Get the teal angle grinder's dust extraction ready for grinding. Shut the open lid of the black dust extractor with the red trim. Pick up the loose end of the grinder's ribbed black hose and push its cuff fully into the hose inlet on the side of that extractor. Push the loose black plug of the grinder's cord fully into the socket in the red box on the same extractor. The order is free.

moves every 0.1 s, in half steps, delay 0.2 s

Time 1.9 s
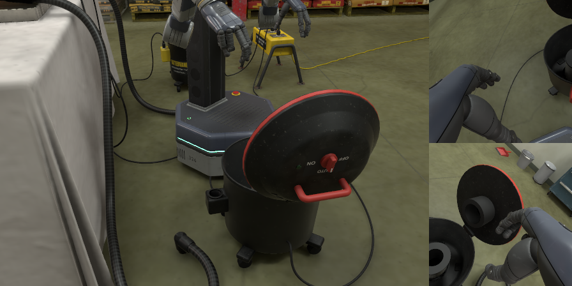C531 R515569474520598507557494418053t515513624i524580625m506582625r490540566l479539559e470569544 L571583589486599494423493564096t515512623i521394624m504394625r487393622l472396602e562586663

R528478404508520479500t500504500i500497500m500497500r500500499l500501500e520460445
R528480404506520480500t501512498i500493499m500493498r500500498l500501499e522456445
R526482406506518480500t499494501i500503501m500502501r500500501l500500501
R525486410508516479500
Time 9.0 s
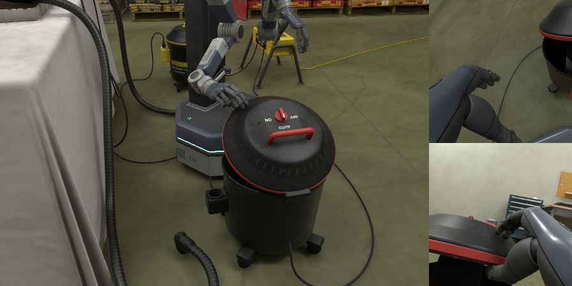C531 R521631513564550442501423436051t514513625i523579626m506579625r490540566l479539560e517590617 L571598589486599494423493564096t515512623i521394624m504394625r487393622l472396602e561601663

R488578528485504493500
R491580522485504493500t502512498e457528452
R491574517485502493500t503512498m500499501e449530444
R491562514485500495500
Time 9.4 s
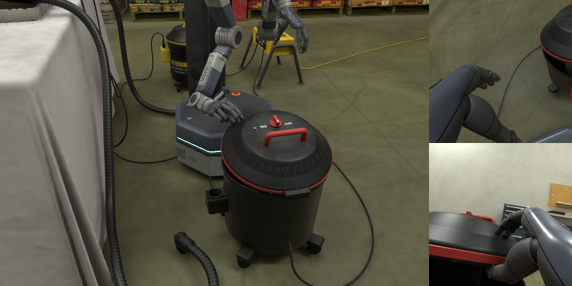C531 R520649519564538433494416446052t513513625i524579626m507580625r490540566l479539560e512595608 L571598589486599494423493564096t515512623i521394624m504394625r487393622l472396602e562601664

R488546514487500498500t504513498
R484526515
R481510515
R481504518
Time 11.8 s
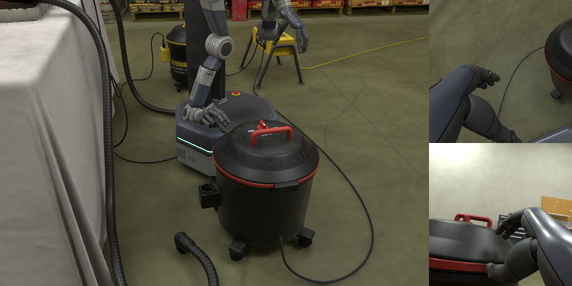C531 R510658533565531431492412453050t515514624i523579626m506579625r490540566l479539560e504600596 L571598589486599494423493564096t515512623i521394624m504394625r487393622l472396602e561601663

R516500482t500501500 L501498501
R522502476t501503500
R526504472t501504501 L501500499
R525502471
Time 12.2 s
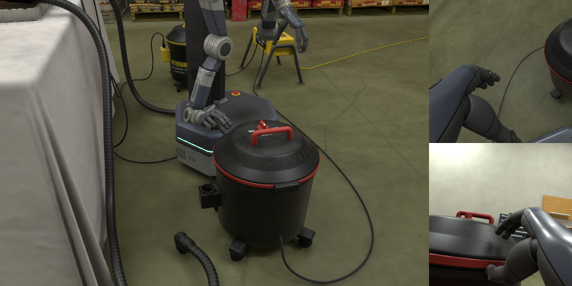C531 R512658531565533431493413452052t514512624i523579626m506579625r490540566l479539560e504599597 L571597590486599494423493564096t515512623i521394624m504394625r487393622l472396602e561601663

R525502471t502504501
R523502472
R519502479t502504501
R512500486t501504501
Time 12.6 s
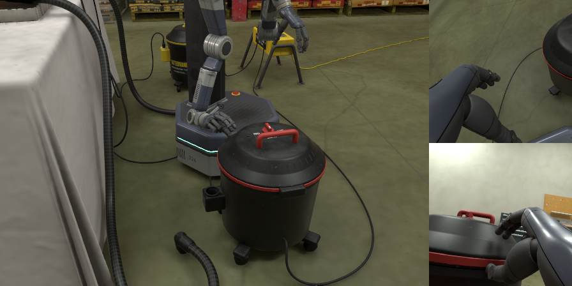C531 R516658527565533432493413452050t515514624i523579626m506579625r490540566l479539560e503599598 L571597589486599494423493564096t515512623i521394624m504394625r487393622l472396602e561601663

hold
hold
R493498507500502497500t500496501i500507500m500506500 L513496505497500497500
R477498525506504497500t500495501 L525490509494502494500
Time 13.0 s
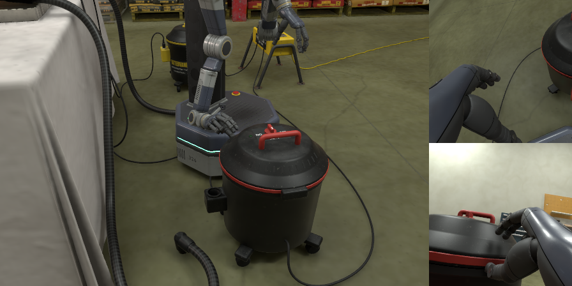C531 R517658527565533432493413451049t516515625i523579626m506579625r490540566l479539560e503600598 L571597589486599494423493564096t515512623i521394624m504394625r487393622l472396602e561601663

R459498547513504496500t499494500 L534486515495502491500
R442500564517502495500t499496499 L539484518493502490500
R428504561523500495500 L542482518492504489500
R418508551528500495500 L542484518492504489500
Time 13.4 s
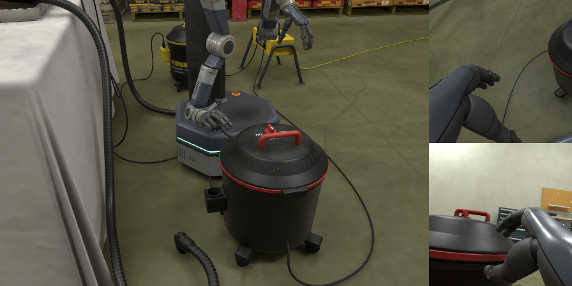C531 R508659536564538433490418444061t515509625i523586626m506585625r490540566l479539560e507598601 L579595592492599490424500565096t515512623i521394624m504394625r487393622l472396602e562601667

R412512535533500496500 L543484519492502489500
R408514516534502498500 L541482519492502489500
R405518494537504501500 L539484518492502489500
R409520477537504501500 L539486515492502489500
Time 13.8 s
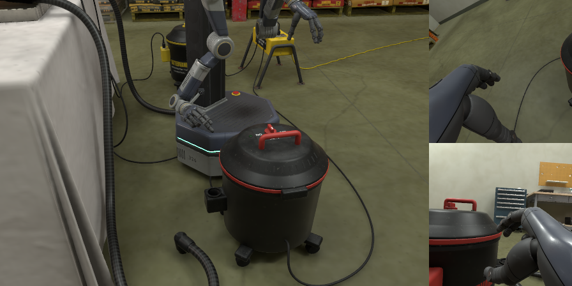C531 R487662544565552445487436424062t515508624i523586626m506585625r490540566l479539560e504599598 L590591596501598483426512566096t515512623i521394624m504394625r487393622l472396602e561601674

R415520457535506502500 L536486515493502490500
R421520443535508505500 L535486513495502491500
R428518433535510508500 L535486513492502491500
R437516425534510509500 L534486515492502491500
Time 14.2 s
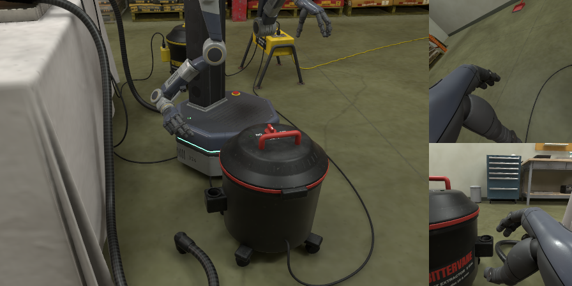C531 R470667536562565456484455412062t515508624i523586626m506585625r490540566l479539560e498601583 L597588598507597478429520567096t515512623i521394624m504394625r487393622l472396602e559600679

R447514418531512509500 L532488516495502491500
R454512411531514509500 L532488513495502491500
R465510409531516512500 L532488513495502491500
R474506406528518512500 L532488513495502491500
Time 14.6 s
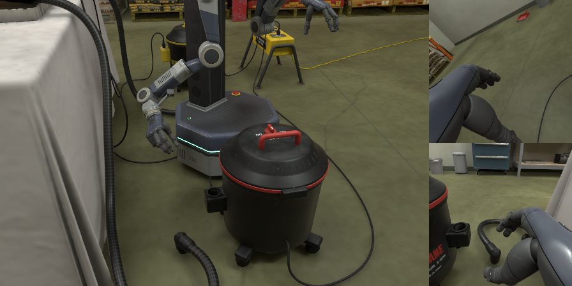C531 R458671518554578469478478405062t515508624i523586626m506585625r490540566l479539560e496600575 L605585601513595473431528567096t515512623i521394624m504394625r487393622l472396602e557599682

R485502406528520512500 L532488513493502493500
R495500408528520512500 L531488515493502493500
R506498411527520510500 L531488515495502491500
R515494414525522512500 L532488513493502490500
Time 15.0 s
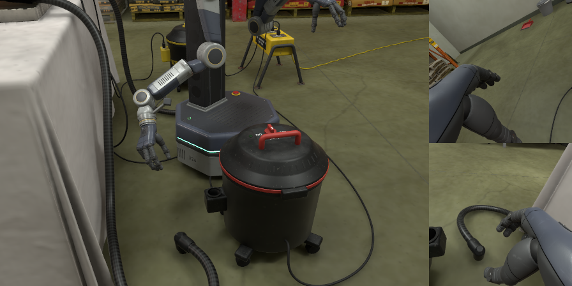C531 R454672495543589483464499407062t515508624i523586626m506585625r490540566l479539560e497600570 L613582604519593468435536567096t515512623i521394624m504394625r487393622l472396602e554599682

R524490418525524512500 L532488513492502491500
R531486423524524510500 L534488515493502493500
R541482430522524509500 L536486515493502490500
R548480437522526509500 L538484516493502490500
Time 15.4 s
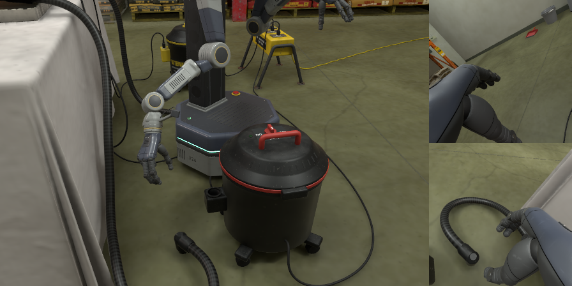C531 R458671479534594492450511414062t515508624i523586626m506585625r490540566l479539560e501597562 L620580607524590464438543566096t515512623i521394624m504394625r487393622l472396602e553599681

R551478446521526510500 L541484519493502490500
R548478457520524509500 L542484518492502489500
R532484470517518506500 L538486516492502489500
R513490482511510503500 L531488515493502493500
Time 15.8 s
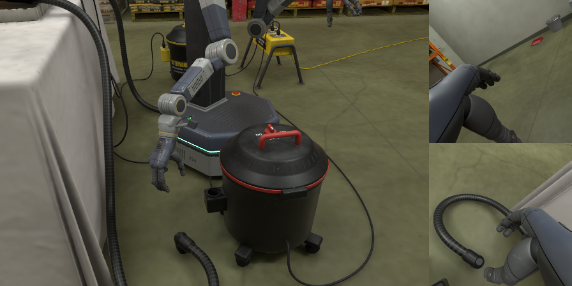C531 R469666467527596502434520428062t515508624i523586626m506585625r490540566l479539560e508592552 L629576610530586458443551564096t515512623i521394624m504394625r487393622l472396602e553600676

R503494494506506500500 L517492509496502496500
R500498500503502500500 L504498504
L500500503
hold
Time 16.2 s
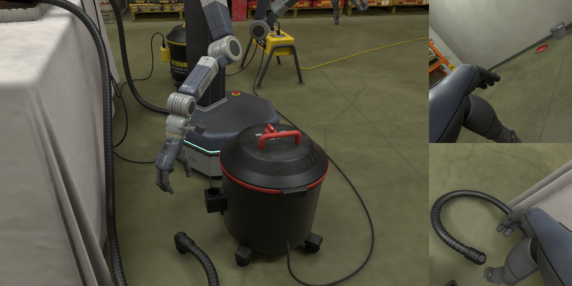C531 R471665464526596506430523433062t515508624i523586626m506585625r490540566l479539560e509590548 L634574612533583455446556563096t515512623i521394624m504394625r487393622l472396602e554600673

hold
R501504501 L499506501e501504504
R501514501e503514500 L499514501e501514504
R501524501e503524500 L500524503e501526499
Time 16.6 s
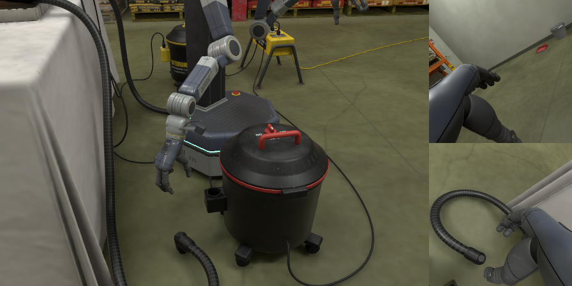C531 R471666464526596506430523432062t515508624i523586626m506585625r490540566l479539560e508590548 L634575612533583455446556564096t515512623i521394624m504394625r487393622l472396602e554601673

R500532500e503534500 L500534503e501536499
R499540501e500540500 L499542501e498540504
R499548501e497540500 L499550501e494538514
R500548500e499540499 L500548503e494538511
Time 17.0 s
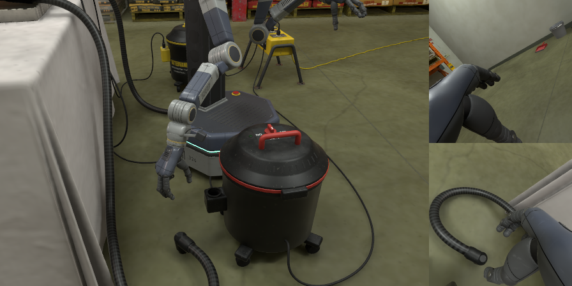C531 R471673464526597506430523432062t515508624i523586626m506585625r490540566l479539560e509597548 L633583612533583455446555564096t515512623i521394624m504394625r487393622l472396602e553608674

R500544500e500540500 L500544503e498540504
R499540501e500542500 L500542500e500540500
R499538501e501542501 L500540500e500540500
R500536500e501540501 L500538503e504540496
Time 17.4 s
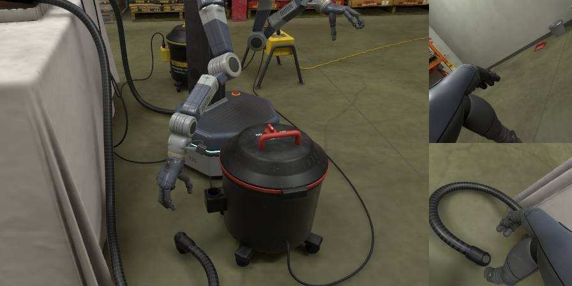C531 R471684464526596506430523432062t515508624i523586626m506585625r490540566l479539560e508606547 L634593612533583455446556563096t515512623i521394624m504394625r487393622l472396602e552617676

R500536500e501540501 L499538501e502542496
R500538500e501542501 L499540501e501540499
R500540500e500542500 L500540503e500542500
R499540501e500542500 L500542503e501542499
